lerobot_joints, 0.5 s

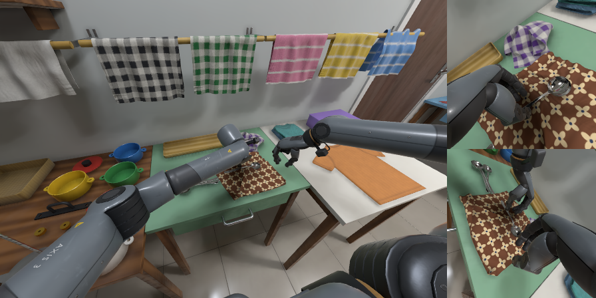R joints 98 116 -113 124 112 -37 -23, 478 -387 881, -1 0 -100, 81 59 -1, 20, tips 17 28 124, 25 65 125, 6 65 124, -13 40 67. L joints 72 0 -66 65 46 -71 72, 579 -237 818, -23 -16 -96, -96 18 20, 23, tips 17 -27 123, 25 -66 125, 6 -66 125, -13 -40 66. Torso joints 554. Base. Head -17 40. Camera 132 -26 1319, 73 -23 -64, -30 -95 0
{"right_j1.pos": 98.4, "right_j2.pos": 116.3, "right_j3.pos": -112.5, "right_j4.pos": 123.7, "right_j5.pos": 111.5, "right_j6.pos": -37.0, "right_j7.pos": -23.1, "right_grip.pos": 21, "right_thumb_x.pos": 16.6, "right_thumb_y.pos": 28.4, "right_thumb_z.pos": 123.6, "right_index_x.pos": 25.1, "right_index_y.pos": 64.9, "right_index_z.pos": 124.5, "right_middle_x.pos": 5.6, "right_middle_y.pos": 64.6, "right_middle_z.pos": 124.4, "right_ring_x.pos": -13.1, "right_ring_y.pos": 40.1, "right_ring_z.pos": 66.9, "left_j1.pos": 72.1, "left_j2.pos": 0.2, "left_j3.pos": -66.4, "left_j4.pos": 64.6, "left_j5.pos": 45.9, "left_j6.pos": -70.7, "left_j7.pos": 72.1, "left_grip.pos": 24, "left_thumb_x.pos": 16.8, "left_thumb_y.pos": -27.0, "left_thumb_z.pos": 123.4, "left_index_x.pos": 25.3, "left_index_y.pos": -66.5, "left_index_z.pos": 124.7, "left_middle_x.pos": 5.6, "left_middle_y.pos": -66.4, "left_middle_z.pos": 124.5, "left_ring_x.pos": -13.1, "left_ring_y.pos": -40.3, "left_ring_z.pos": 66.3, "t1.pos": 554.1, "forward.pos": 0.0, "left.pos": 0.0, "turn_left.pos": 0.0, "pan.pos": -17.3, "tilt.pos": 40.0}

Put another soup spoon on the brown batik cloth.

{"right_j1.pos": 98.4, "right_j2.pos": 116.3, "right_j3.pos": -112.6, "right_j4.pos": 123.7, "right_j5.pos": 111.5, "right_j6.pos": -37.0, "right_j7.pos": -23.1, "right_grip.pos": 21, "right_thumb_x.pos": 16.7, "right_thumb_y.pos": 28.2, "right_thumb_z.pos": 123.6, "right_index_x.pos": 25.4, "right_index_y.pos": 64.4, "right_index_z.pos": 124.4, "right_middle_x.pos": 5.6, "right_middle_y.pos": 64.3, "right_middle_z.pos": 124.3, "right_ring_x.pos": -13.3, "right_ring_y.pos": 40.1, "right_ring_z.pos": 67.0, "left_j1.pos": 73.0, "left_j2.pos": 11.5, "left_j3.pos": -63.0, "left_j4.pos": 79.2, "left_j5.pos": 46.8, "left_j6.pos": -74.4, "left_j7.pos": 61.6, "left_grip.pos": 29, "left_thumb_x.pos": 16.7, "left_thumb_y.pos": -25.0, "left_thumb_z.pos": 123.4, "left_index_x.pos": 25.3, "left_index_y.pos": -68.0, "left_index_z.pos": 124.8, "left_middle_x.pos": 5.6, "left_middle_y.pos": -67.8, "left_middle_z.pos": 124.5, "left_ring_x.pos": -13.2, "left_ring_y.pos": -39.8, "left_ring_z.pos": 66.6, "t1.pos": 554.4, "forward.pos": 0.0, "left.pos": 0.0, "turn_left.pos": 0.0, "pan.pos": -17.3, "tilt.pos": 40.0}
